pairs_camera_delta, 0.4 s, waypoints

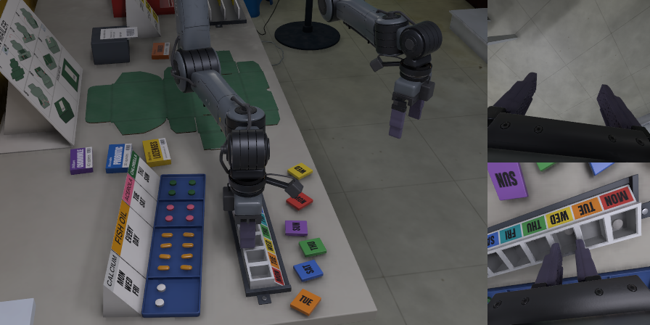R 7 145 1200, 0 81 59, 3 59 -81, 23. L 379 -94 1429, 0 81 59, 61 -47 64, 94. Base. Camera 1669, 0 -81 -59

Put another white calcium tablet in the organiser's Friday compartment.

R: position x=-120 y=+39 z=-65 rotation rx=+0.0 ry=+0.0 rz=+0.0 | L: position x=+0 y=+0 z=+0 | base forward=+0 left=+0 turn_left=+0.0
